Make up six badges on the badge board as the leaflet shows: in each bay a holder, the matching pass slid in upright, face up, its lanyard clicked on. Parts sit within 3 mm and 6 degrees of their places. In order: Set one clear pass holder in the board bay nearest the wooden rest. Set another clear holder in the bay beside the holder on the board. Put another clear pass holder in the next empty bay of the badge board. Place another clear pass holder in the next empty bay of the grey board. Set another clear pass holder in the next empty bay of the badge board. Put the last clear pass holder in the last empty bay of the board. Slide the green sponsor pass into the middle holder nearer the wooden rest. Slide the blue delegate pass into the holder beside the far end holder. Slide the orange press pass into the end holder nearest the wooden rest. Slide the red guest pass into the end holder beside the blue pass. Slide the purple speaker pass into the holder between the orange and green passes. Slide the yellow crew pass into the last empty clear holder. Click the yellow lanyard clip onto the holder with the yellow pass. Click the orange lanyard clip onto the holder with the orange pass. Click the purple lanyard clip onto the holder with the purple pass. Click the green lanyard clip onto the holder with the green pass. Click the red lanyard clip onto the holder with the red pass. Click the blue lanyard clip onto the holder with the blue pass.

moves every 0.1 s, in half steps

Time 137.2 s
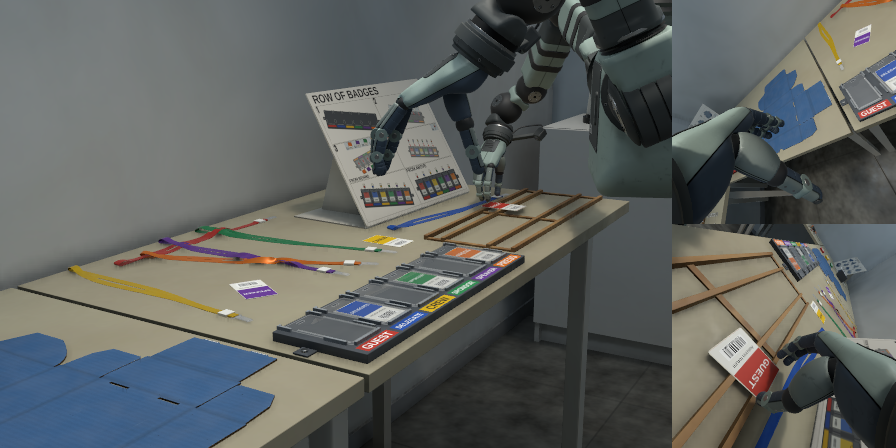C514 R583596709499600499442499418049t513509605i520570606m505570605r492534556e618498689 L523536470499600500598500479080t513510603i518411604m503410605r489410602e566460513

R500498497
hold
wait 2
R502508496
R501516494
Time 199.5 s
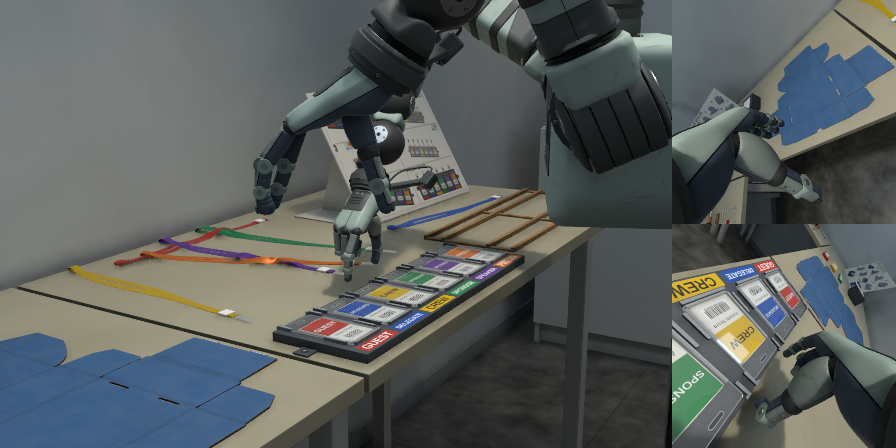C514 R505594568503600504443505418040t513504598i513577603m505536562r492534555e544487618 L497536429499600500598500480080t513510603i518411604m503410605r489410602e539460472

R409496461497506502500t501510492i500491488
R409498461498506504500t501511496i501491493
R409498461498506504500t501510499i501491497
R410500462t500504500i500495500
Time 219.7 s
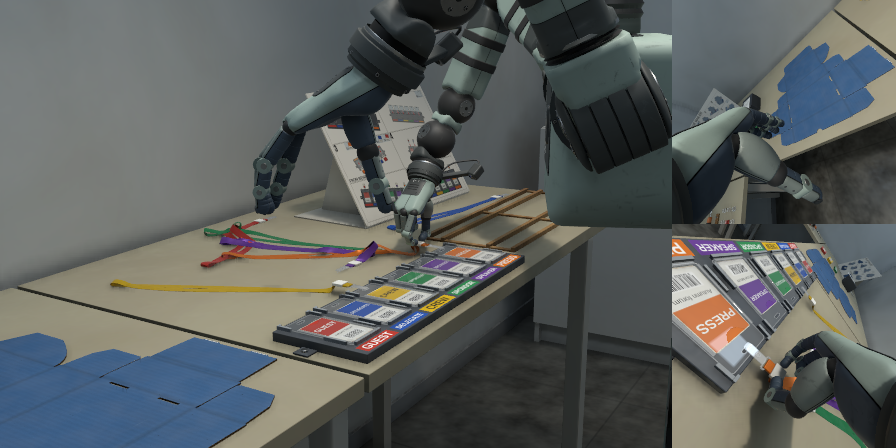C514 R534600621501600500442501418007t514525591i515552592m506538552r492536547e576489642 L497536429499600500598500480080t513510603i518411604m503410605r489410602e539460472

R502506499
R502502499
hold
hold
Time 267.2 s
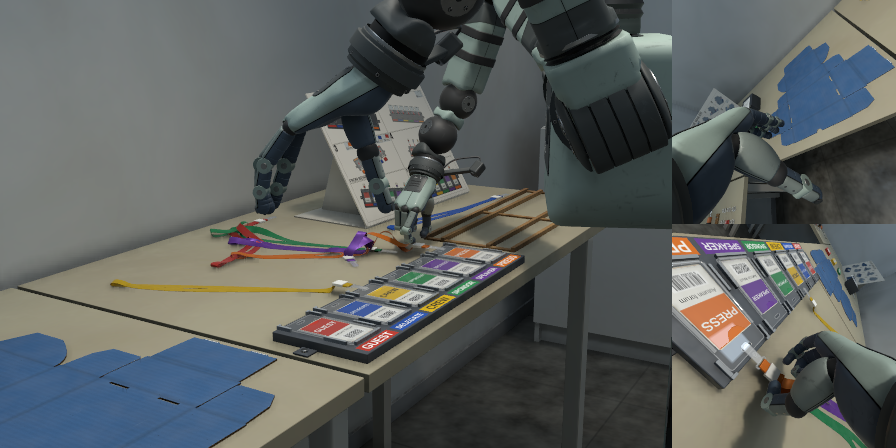C514 R534598621498600504444503417016t514519591i514559592m505537562r492533555e573486639 L497536429500600500598500480080t513510603i518411604m503410605r489410602e539460472

hold
hold
R500498500
hold
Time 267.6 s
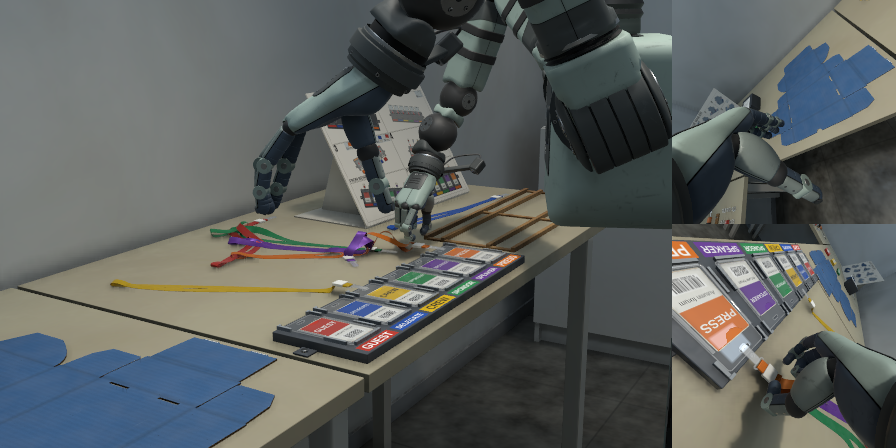C514 R534597622498600504444503417016t514519591i514559592m505537562r492533555e574485638 L497536429500600500598500480080t513510603i518411604m503410605r489410602e539460472

R505498496t500504500i500496500
R511500492498500501500t500505500i500494500
R514500489497500500500
R516500488i501494500
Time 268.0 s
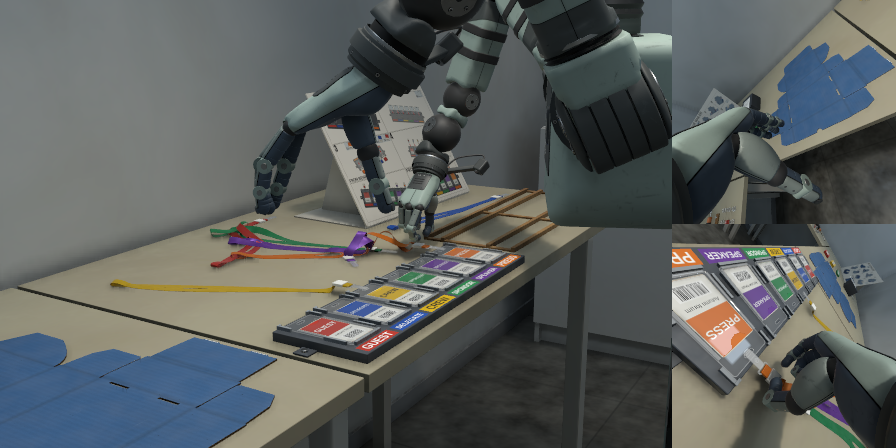C514 R536597620499600503444502417009t514524591i514554592m505537562r492533555e574485638 L497536429500600500598500480080t513510603i518411604m503410605r489410602e539460472

R516500488t500502499i501494499
R517500490497500500500i501494499
R517500490t500502500i500494500
R516500488497500500500t500503500i500495500
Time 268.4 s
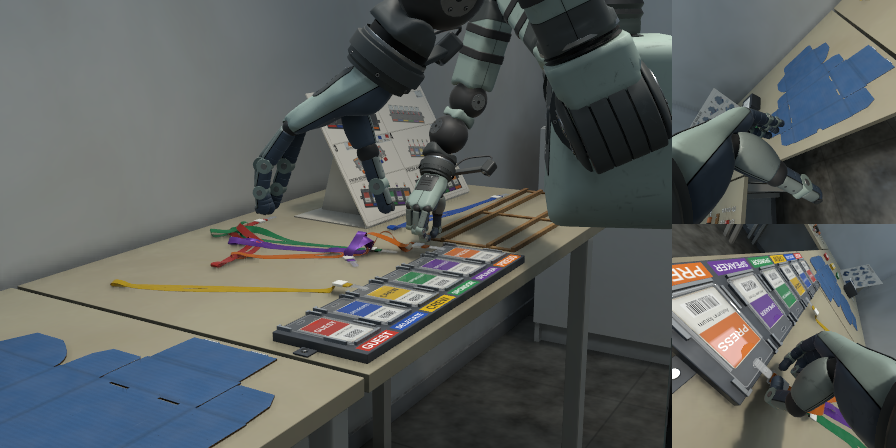C514 R539597618499600502444501417003t514526590i515547592m505537562r492533555e575484638 L497536429500600500598500480080t513510603i518411604m503410605r489410602e539460472

R516502488t500503500i500495500
R516502488499500498500t500504500i500496499
R514502489t500504500i500497499
R514504492t500504500
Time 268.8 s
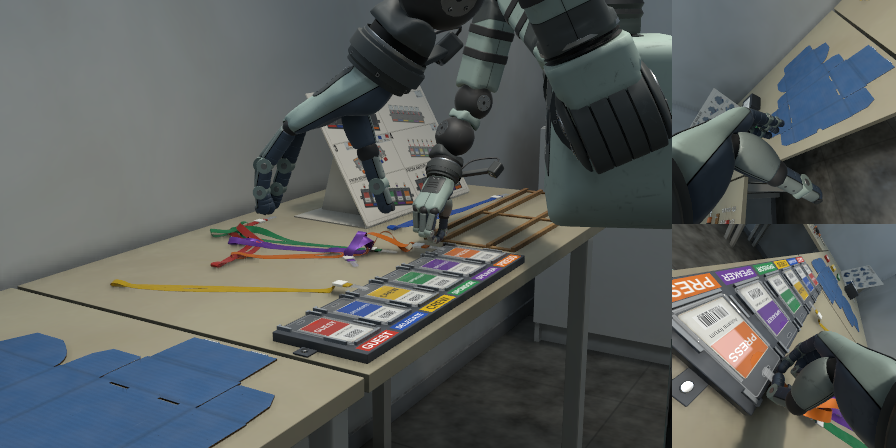C514 R542598616500600501444501417000t514530591i516543591m505537562r492533555e576484639 L497536429500600500598500480080t513510603i518411604m503410605r489410602e539460472

R511508494t500505500i500499500
R508512497t500505500
R503516498t500505500
R502520499t501502498i501497498
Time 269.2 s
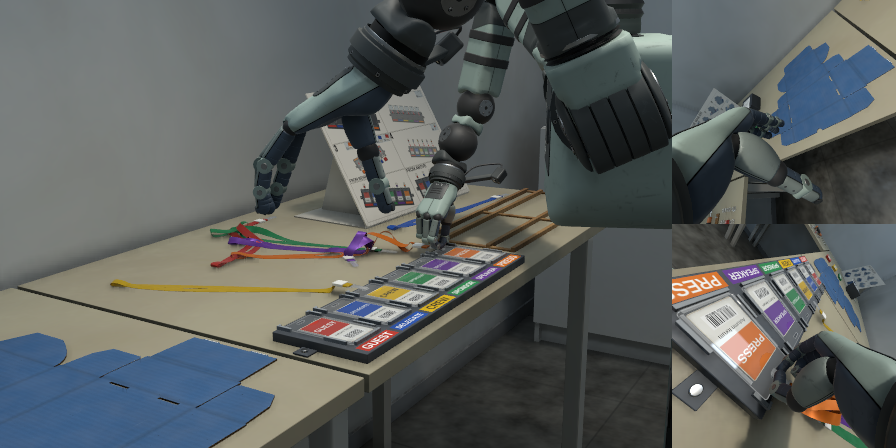C514 R543601615500600501444500417000t514534591i516543591m505537562r492533555e575487640 L497536429499600500598500480080t513510603i518411604m503410605r489410602e539460472

R502522499t501502498m500500498r500501499
R503528500t502510494i502490494m500500497r500500498
R504530502499500498500t503518489i503484489r500500497
Rt504523487i504481486m500500497
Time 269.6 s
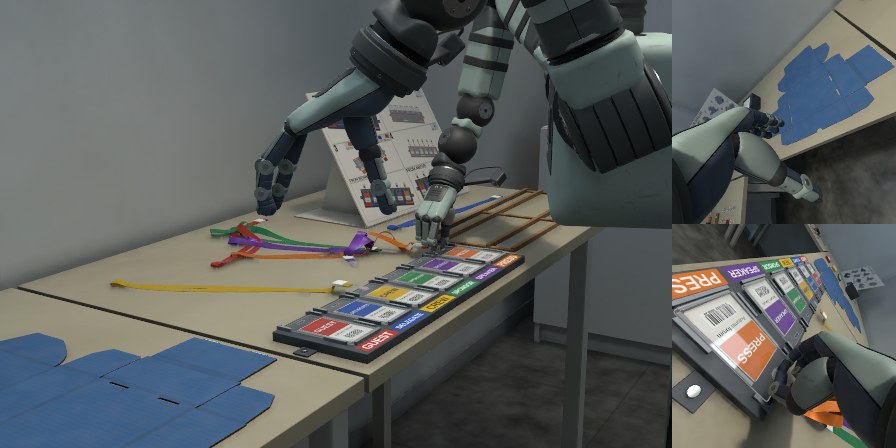C514 R543602615499600500444500417000t514533587i517542588m505537559r492534553e575488641 L497536428499600500598501480080t513510603i518411604m503410605r489410602e539460472

Ri504481487r500500498
Rm500500497r500500498
Rr500500498
R505518504t504520489i504484489
R505500504t502508497i501496497m500500502r500500502
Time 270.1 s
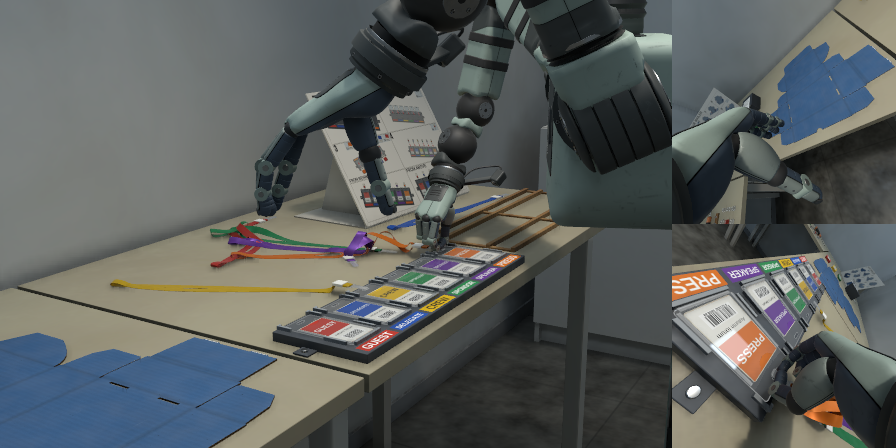C514 R543601615499600500444500417000t514533588i517541589m505537556r492534550e575488641 L497536428499600500598500480080t513510603i518411604m503410605r489410602e539460472

R504486505t500493502i498512502m500500502r500500504e511486494
R499476506t500487503i498517502m500498504r500500505e514480492
R489470508m500499503
R471474519t500491502m500499503
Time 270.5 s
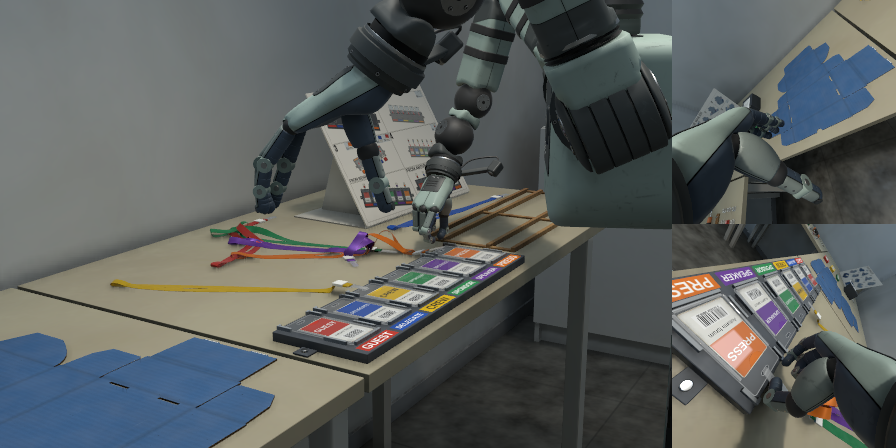C514 R541597616500600500444500417011t514522591i515557591m505535560r492534555e577484639 L497536429499600500598500480080t513510603i518411604m503410605r489410602e539460472

R457484527t500496499m500501502
R453492530
R463498525m500501501
R484498512
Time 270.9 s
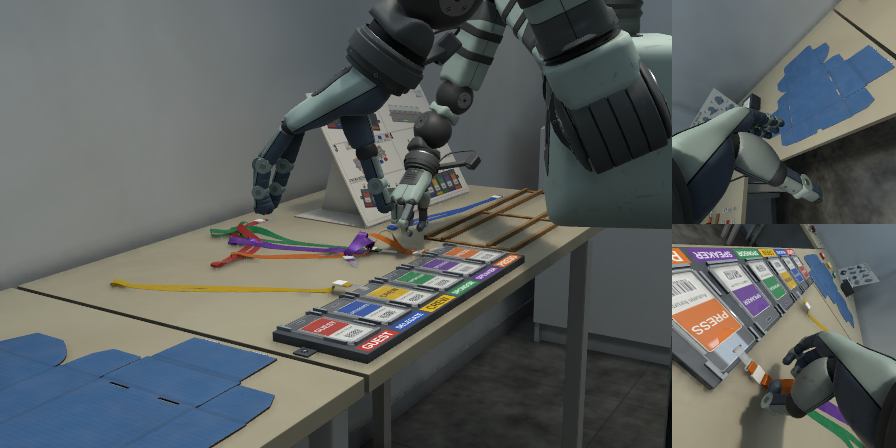C514 R532595622500600500444500417015t514520590i514558592m505536562r492534555e574485638 L497536429500600500598500480080t513510603i518411604m503410605r489410602e539460472

hold
hold
hold
R503508498494496489500
